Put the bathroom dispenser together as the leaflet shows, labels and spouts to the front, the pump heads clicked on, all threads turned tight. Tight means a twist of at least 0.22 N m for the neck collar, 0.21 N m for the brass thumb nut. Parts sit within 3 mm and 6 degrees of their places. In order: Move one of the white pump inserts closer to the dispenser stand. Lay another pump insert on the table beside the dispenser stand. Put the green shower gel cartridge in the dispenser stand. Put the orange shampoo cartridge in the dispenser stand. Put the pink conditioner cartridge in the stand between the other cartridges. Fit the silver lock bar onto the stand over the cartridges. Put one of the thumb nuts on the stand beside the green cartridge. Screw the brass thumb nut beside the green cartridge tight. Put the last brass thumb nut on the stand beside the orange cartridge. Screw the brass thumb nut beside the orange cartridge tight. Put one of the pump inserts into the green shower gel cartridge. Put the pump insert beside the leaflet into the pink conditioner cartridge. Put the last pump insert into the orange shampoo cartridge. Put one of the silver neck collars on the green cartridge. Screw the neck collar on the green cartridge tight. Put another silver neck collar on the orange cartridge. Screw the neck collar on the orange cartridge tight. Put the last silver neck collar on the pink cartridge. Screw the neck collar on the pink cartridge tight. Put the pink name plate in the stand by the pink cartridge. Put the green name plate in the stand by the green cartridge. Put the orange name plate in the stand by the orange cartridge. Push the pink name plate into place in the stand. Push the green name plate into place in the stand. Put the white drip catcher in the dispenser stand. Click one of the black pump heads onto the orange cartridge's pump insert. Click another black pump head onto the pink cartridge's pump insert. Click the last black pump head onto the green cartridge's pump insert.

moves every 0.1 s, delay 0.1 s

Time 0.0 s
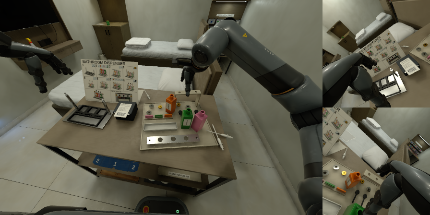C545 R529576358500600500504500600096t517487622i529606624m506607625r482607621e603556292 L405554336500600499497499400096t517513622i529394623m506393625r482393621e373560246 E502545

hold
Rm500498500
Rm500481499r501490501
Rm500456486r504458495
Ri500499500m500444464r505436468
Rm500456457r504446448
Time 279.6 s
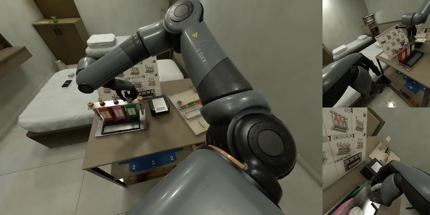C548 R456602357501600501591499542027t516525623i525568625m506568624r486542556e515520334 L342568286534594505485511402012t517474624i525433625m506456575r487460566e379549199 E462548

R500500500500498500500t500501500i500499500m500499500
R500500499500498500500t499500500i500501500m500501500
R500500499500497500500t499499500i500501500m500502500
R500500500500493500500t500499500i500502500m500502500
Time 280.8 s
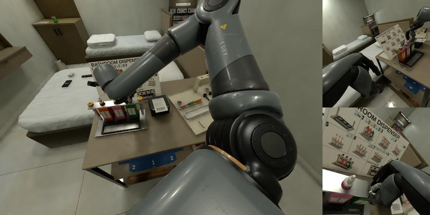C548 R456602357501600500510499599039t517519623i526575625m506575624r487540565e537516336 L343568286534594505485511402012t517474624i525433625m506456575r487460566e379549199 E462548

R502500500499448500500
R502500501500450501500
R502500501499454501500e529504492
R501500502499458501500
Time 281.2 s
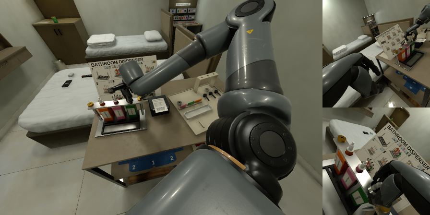C548 R456603356502600500437501577039t517519623i526575625m506575624r487540567e557520335 L342569286534594505485511402012t517474624i525433625m506456575r487460566e379549198 E462548

R500500502499463501500
R500500502500468500500
R500499502500471500500e496499501
R500500502500471500500e498511506
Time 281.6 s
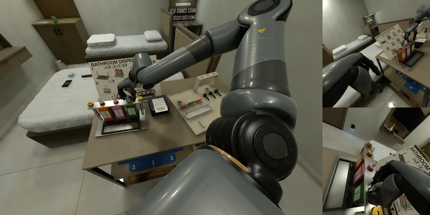C548 R457603356501600499405502530039t517519623i526575625m506575624r487540567e560518332 L343568286534594505485511402012t517474624i525433625m506456575r487460566e379549198 E462548

R501501501500469500500e499522510
R501501501500468500500e497527512
R500500500500466499500e492529513
R500500500500459499500
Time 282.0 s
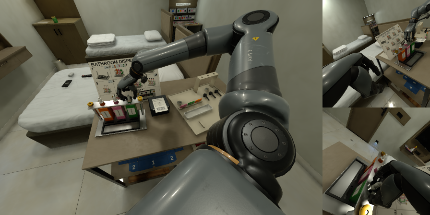C548 R457603357501600500401501485039t517519623i526575625m506575624r487540567e560526336 L342568286534594505485511402012t517474624i525433625m506456575r487460566e379549198 E462548

R499499500499451500500
R498499500499448500500
R499500500500447500500
R499500500500447500500e451511505
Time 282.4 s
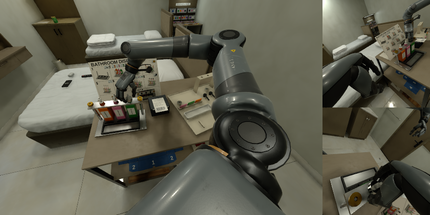C548 R457602357502600499434501425039t517519623i526575625m506575624r487540567e548536342 L343568286534594505485511402012t517474624i525433625m506456575r487460566e379549198 E462548

R499499500500448499500
R499499500501448499500e451504497
R499500500501447499500
R499499500502447499500e464499492
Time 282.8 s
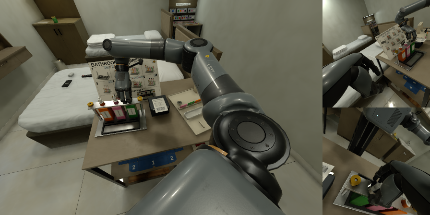C548 R456603357501600499508499400039t517519623i526575625m506575624r487540567e527541343 L343569286534594505485511402012t517474624i525433625m506456575r487460566e379549198 E462548

R499499500502448499500e469491491
R499499500502448499500e475480489
R499499500502449499500
R500498500502456499500e495489496
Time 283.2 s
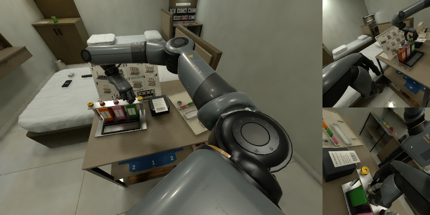C548 R456603357501600499577499436039t517519623i526575625m506575624r487540567e514538339 L343569286534594505485511402012t517474624i525433625m506456575r487460566e379549198 E462548

R500499500501466500500e497484496
R500499501501481500500
hold
hold
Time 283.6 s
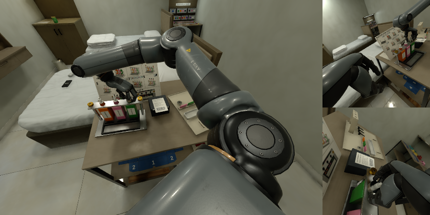C548 R456602357501600500598499481039t517519623i526575625m506575624r487540567e512533338 L342569286534594505485511402012t517474624i525433625m506456575r487460566e379549199 E462548

hold
hold
R501500500t500505500i500495500m500496500
hold
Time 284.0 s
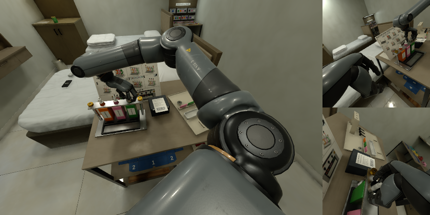C548 R456602357501600501598499481039t517519623i526575625m506575624r487540567e512533338 L343569286534594505485511402012t517474624i525433625m506456575r487460566e379549198 E462548

R501501500500501500500i500495500m500496500
R500500500500502500500t500504500i499495500m500496500
R500500500500503500500t500499500i500499500m500496500
R500500500500505500500m500496500
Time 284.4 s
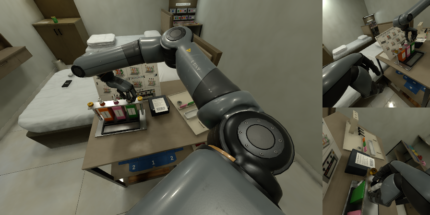C548 R456602357501600501598499479030t517523624i526570625m506570624r487540567e512533338 L343569286534594505485511402012t517474624i525433625m506456575r487460566e379549198 E462548

R500500500500513500500t500505499i500496499m500499499e497500499
R500500500500523500500t501516496i499492498m500495498r500500498
R500500500500536501500t502518496i499491498r500500497
R501500500500548501500t503518496i499490498m500493498e507503504
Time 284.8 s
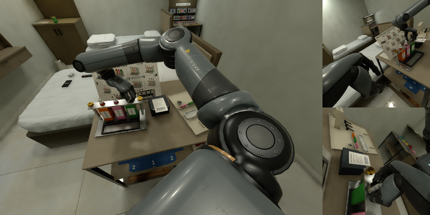C548 R456602357502600501589499454028t516525623i526569625m506569624r487540566e511534338 L343569286534594505485511402012t517474624i525433625m506456575r487460566e379549198 E462548

R502500501500553500500t503518495m500492497r500500497
R501500501500553500500t503520494i499488497m500491497r500500497e522498506
R501500500499553500500t503523493i499487496m500490496
R501500500500553501500t504525492i499485496m500489496r500500497
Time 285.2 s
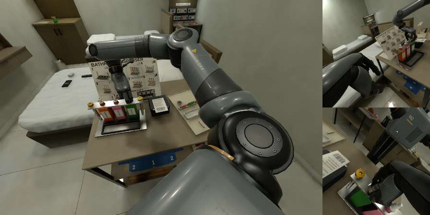C548 R456603357502600501529500404026t516526623i526569625m506568624r487540562e517534340 L343569286534594505485511402012t517474624i525433625m506456575r487460566e379549198 E462548

R502500500500553501500
R502500500500554500500r500500497
R502500500500554500500r500501497
R501500500500553501500e547481490
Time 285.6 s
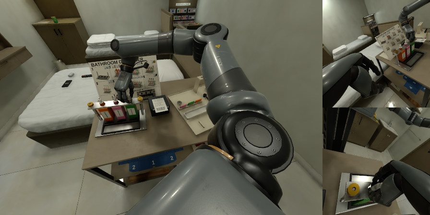C548 R456603357503600499450501414026t516526623i525569625m506568624r487540559e536532342 L342569286534594505485511402012t517474624i525433625m506456575r487460566e378549198 E462548

R501501499501552501500
R501501499501550500500r500501499
R501501499501542500500e521477485
R501501499501532501500
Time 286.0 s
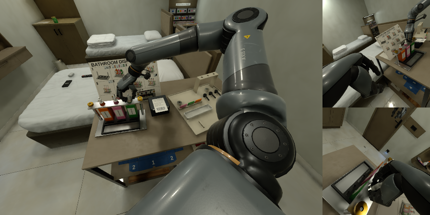C548 R457603357502600499404502473026t517526623i525569625m506568624r487542557e554523337 L342568286534594505485511402012t517474624i525433625m506456575r487460566e378549199 E462548

R501501500501527500500e502475487
R501501500500526500500
R501500499500525500500e493476488
R501500499500523500500e500490494
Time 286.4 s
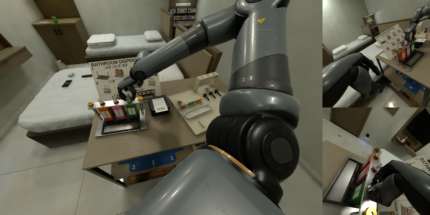C548 R457603357501600499401501515026t517526623i525569625m506568624r487542557e555512331 L343568286534594505485511402012t517474624i525433625m506456575r487460566e379549199 E462548

R500501498500522500500e509508502
R500500499500523500500e513518507
R501500500500526500500e510520508
R500501500500537500500e503524512
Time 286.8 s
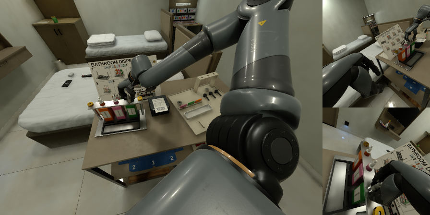C548 R457603356501600499412501548026t517526623i525569625m506568624r487542557e558513331 L343569286534594505485511402012t517474624i525433625m506456575r487460566e379549198 E462548

R500500500500547500500
R500500500501544500500
R499500500501533500500
R500499500500518500500
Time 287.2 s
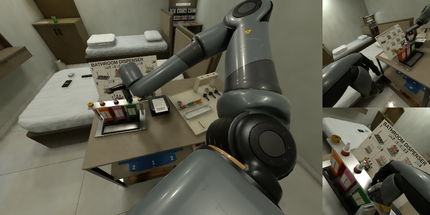C548 R457603356500600500456500590026t517526623i525569625m506568624r487542557e554519335 L343569286534594505485511402012t517474624i525433625m506456575r487460566e379549198 E462548

Rt503521494i499487496m500491497r500501500
Rt502517496i499489497m500493498
hold
R500500500500502500500t502520494i499488497m500491497
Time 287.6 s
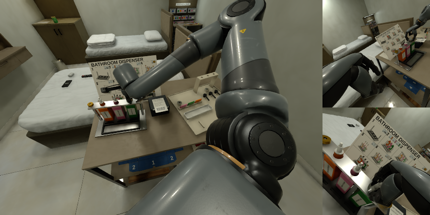C548 R456603356500600500465500594026t517526623i526569625m506568624r486543556e550519336 L342569286534594505485511402012t517474624i525433625m506456575r487460566e379549198 E462548

R500500499500508500500t502522494i499487497
R500500499500516500500
R499500499500523500500
R499500500500527500500
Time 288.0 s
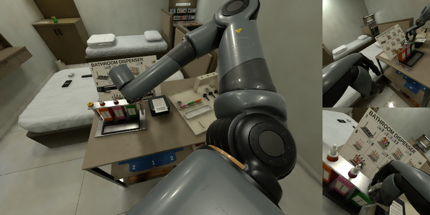C548 R456603356500600500482500598026t516526623i525569625m506568624r486543556e547519336 L343569286534594505485511402012t517474624i525433625m506456575r487460566e379549198 E462548

R499500500500529499500t503517495i499489497m500492497e471496500
R500500499500529499500
R500500500500529500500t505519495
R500500500500530500500t506522494i499488497m500490497e473500498
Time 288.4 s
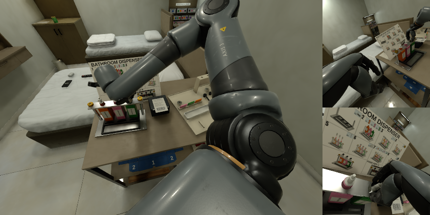C548 R456603356500600501526499597027t514525623i525568625m506569624r486543556e535518337 L343569286534594505485511402012t517474624i525433625m506456575r487460566e379549198 E462548

R500500500500530500500t508525492i499487496m500489496
R500500500500530500500t509526491i499487496m500487495
R501500499499530499500t509526492
R501500499499528499500i499489497
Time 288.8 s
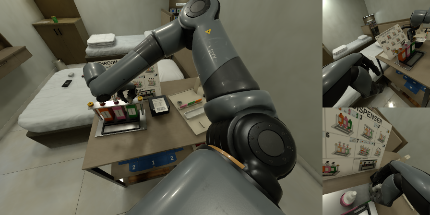C548 R456603357500600501565499576025t513526623i525566624m506570624r486543556e524519336 L343569286534594505485511402012t517474624i525433625m506456575r487460566e379549198 E462548

R501500498500524500500e484503497
R502499497500519500500t512525492m500485495
R503499496499511500500t509523492i499491497m500483494
hold
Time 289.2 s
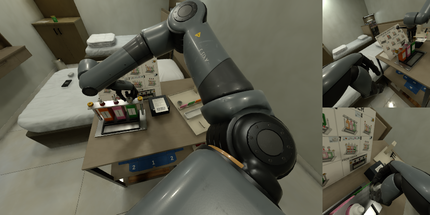C548 R456603357501600501585499552023t517528623i525564624m506571625r486543556e517520334 L343569286534594505485511402012t517474624i525433625m506456575r487460566e379549198 E462548

hold
Rt504516495i500495498m500488496
Rt501505499i500498500m500496499
R503499495t500499500i500501500m500501500
Rt500499500i500501500m500501500
Rt501499500i500502500m500502500
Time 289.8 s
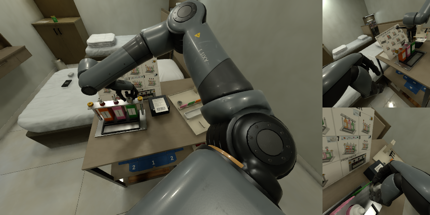C548 R456603357500600501586499551026t516526623i525566624m506573625r486543556e517521335 L343569286534594505485511402012t517474624i525433625m506456575r487460566e379549198 E462548

Rt500498500i500501500m500502500
Rt500493500i501507500m500506500r500499502
Rt500487500i501512500m500508500r500499505
Rt500487500i501513500m500505500r500499505
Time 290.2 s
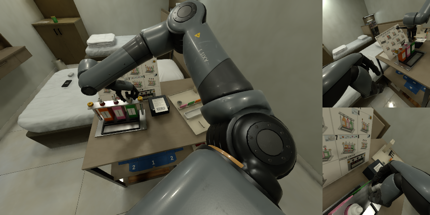C548 R456603357501600500586499550035t517522623i526571624m506577625r487542557e517521335 L343569286534594505485511402012t517474624i525433625m506456575r487460566e379549198 E462548

Rt500493500i501507500m500501500r500499505
Rt500499500i500501500r500499505
Rr500499504
Rr500499503
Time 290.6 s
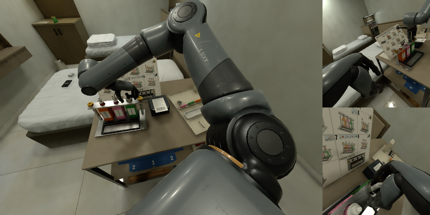C548 R456603357501600500586499550050t517513623i527580624m506580625r487541564e517521335 L343569286534594505485511402012t517474624i525433625m506456575r487460566e379549198 E462548

hold
Rr500500501
hold
R500498500
R500489500
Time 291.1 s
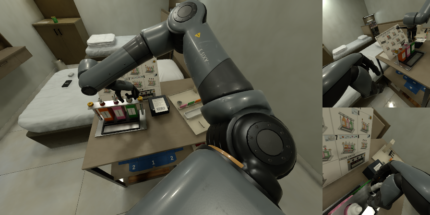C548 R456603357500600500586499550049t517514623i526579624m506580625r487540566e517521335 L343568286534594505485511402012t517474624i525433625m506456575r487460566e379549198 E462548

R501480499
R504477498e505483493
R509478497e508478491
R522485493500498500500e521481495
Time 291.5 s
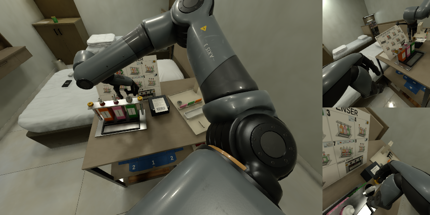C548 R457594356500600501586499550049t517514623i526579624m506579625r487540566e519516334 L343568286534594505485511402012t517474624i525433625m506456575r487460566e379549198 E462548

R536493488500496500500
R548498485500495500500
R554501486500495499500
R556505490500495499500
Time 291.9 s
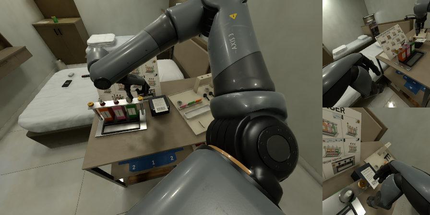C548 R474592351500600501583500556049t517514623i526579624m506579625r487540566e534510333 L343569286534594505485511402012t517474624i525433625m506456575r487460566e379549198 E462548

R555510495500495499500
R552515503500495499500
R549519510500495500500
R547523517500495500500
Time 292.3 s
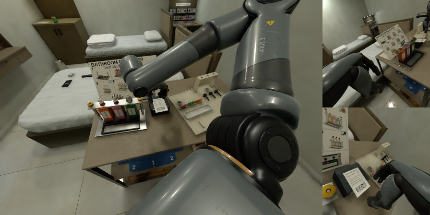C548 R498597351500600501578499562049t517514623i526579624m506579625r487540566e559514331 L343569286534594505485511402012t517474624i525433625m506456575r487460566e379549199 E462548

R544527522500495499500
R539530527500495499500e536526488
R535531532500496500500e528524489
R532532536501496500500e518518492
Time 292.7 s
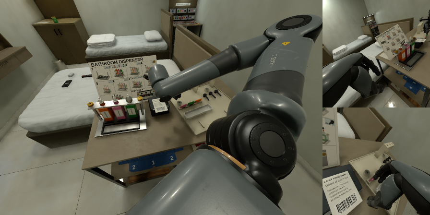C548 R516609361500600500573500568049t517514623i526579624m506579625r487540566e578525326 L342568286534594505485511402012t517474624i525433625m506456575r487460566e378549199 E462548

R528533539501495500500
R525532538501495500500
R522529534501496500500
R517522526501497500500
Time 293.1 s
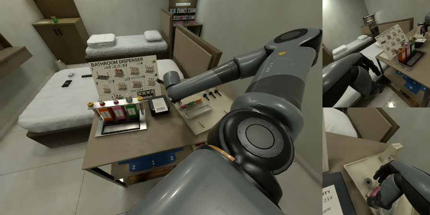C548 R528623376500600500568500573049t517514623i526579624m506579625r487540566e583531323 L342568286534594505485511402012t517474624i525433625m506456575r487460566e379549198 E462548

R511515518501497500500
R505507509
hold
hold
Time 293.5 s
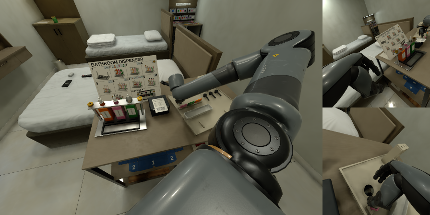C548 R533629383501600500566500575049t517514623i526579624m506579625r487540566e583532324 L342569286534594505485511402012t517474624i525433625m506456575r487460566e379549198 E462548

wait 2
R500500501
hold
R500504500
R499511500
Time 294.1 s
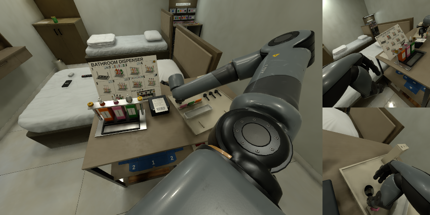C548 R532629383500600500566499575049t517514623i526579624m506579625r487540566e583532325 L343568286534594505485511402012t517474624i525433625m506456575r487460566e379549198 E462548

R500515500e497506505
R500515500e497508505
R500513500e498507504
R500511500e496504504
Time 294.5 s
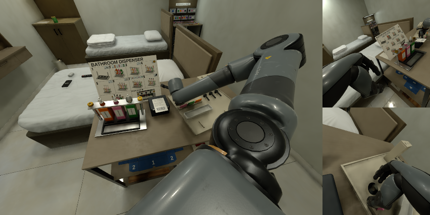C548 R532635383501600500566499575049t517514623i526579624m506579625r487540566e581535327 L343569286534594505485511402012t517474624i525433625m506456575r487460566e379549198 E462548

R500507500
R500504499
R501504500499501500500t501501501
R501504500
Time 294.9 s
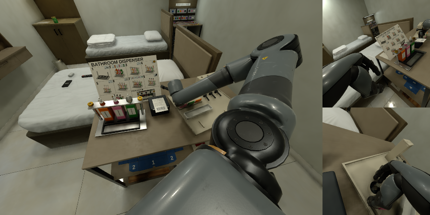C548 R532637383500600500566500575048t516515623i526579624m506579625r487540566e580535328 L343568286534594506485511402012t517474624i525433625m506456575r487460566e379549199 E462548

hold
hold
Rm500499500
Rt501505500i500495500m500495500
